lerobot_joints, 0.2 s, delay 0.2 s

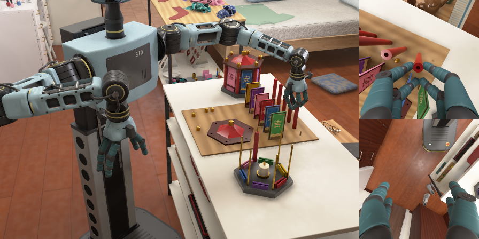R joints 118 72 -103 122 105 -97 -40, 386 -275 314, 0 0 -100, 0 100 0, 112, tips 19 -66 131, 19 66 131, -19 66 131, -19 -66 131. L joints 83 76 -99 62 -89 73 -26, 446 618 134, 2 9 -100, 98 -22 0, 15, tips 19 14 131, 19 -17 131, -19 -6 132, -19 8 132. Torso joints 735. Base. Camera 1118 -829 979, -58 63 -51, 74 68 -1
{"right_j1.pos": 117.8, "right_j2.pos": 72.4, "right_j3.pos": -102.5, "right_j4.pos": 122.5, "right_j5.pos": 104.6, "right_j6.pos": -97.4, "right_j7.pos": -39.9, "right_grip.pos": 100, "right_thumb_x.pos": 18.6, "right_thumb_y.pos": -65.8, "right_thumb_z.pos": 131.2, "right_index_x.pos": 18.6, "right_index_y.pos": 65.7, "right_index_z.pos": 131.2, "right_middle_x.pos": -18.6, "right_middle_y.pos": 65.7, "right_middle_z.pos": 131.2, "right_ring_x.pos": -18.6, "right_ring_y.pos": -65.7, "right_ring_z.pos": 131.2, "left_j1.pos": 82.9, "left_j2.pos": 76.3, "left_j3.pos": -98.6, "left_j4.pos": 62.2, "left_j5.pos": -89.0, "left_j6.pos": 73.2, "left_j7.pos": -26.2, "left_grip.pos": 14, "left_thumb_x.pos": 18.9, "left_thumb_y.pos": 14.0, "left_thumb_z.pos": 130.9, "left_index_x.pos": 18.6, "left_index_y.pos": -17.4, "left_index_z.pos": 131.1, "left_middle_x.pos": -18.6, "left_middle_y.pos": -6.4, "left_middle_z.pos": 131.7, "left_ring_x.pos": -18.6, "left_ring_y.pos": 7.5, "left_ring_z.pos": 131.8, "t1.pos": 735.0, "forward.pos": 0.0, "left.pos": 0.0, "turn_left.pos": 0.0}

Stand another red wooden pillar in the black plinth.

{"right_j1.pos": 117.8, "right_j2.pos": 72.4, "right_j3.pos": -102.5, "right_j4.pos": 122.5, "right_j5.pos": 104.6, "right_j6.pos": -97.4, "right_j7.pos": -39.9, "right_grip.pos": 100, "right_thumb_x.pos": 18.6, "right_thumb_y.pos": -65.8, "right_thumb_z.pos": 131.2, "right_index_x.pos": 18.6, "right_index_y.pos": 65.7, "right_index_z.pos": 131.2, "right_middle_x.pos": -18.6, "right_middle_y.pos": 65.7, "right_middle_z.pos": 131.2, "right_ring_x.pos": -18.6, "right_ring_y.pos": -65.7, "right_ring_z.pos": 131.2, "left_j1.pos": 83.0, "left_j2.pos": 76.3, "left_j3.pos": -98.6, "left_j4.pos": 62.2, "left_j5.pos": -89.0, "left_j6.pos": 73.2, "left_j7.pos": -26.2, "left_grip.pos": 0, "left_thumb_x.pos": 18.9, "left_thumb_y.pos": -2.3, "left_thumb_z.pos": 123.7, "left_index_x.pos": 18.6, "left_index_y.pos": 7.1, "left_index_z.pos": 119.9, "left_middle_x.pos": -18.6, "left_middle_y.pos": 16.7, "left_middle_z.pos": 117.7, "left_ring_x.pos": -18.6, "left_ring_y.pos": -15.2, "left_ring_z.pos": 117.8, "t1.pos": 735.0, "forward.pos": 0.0, "left.pos": 0.0, "turn_left.pos": 0.0}
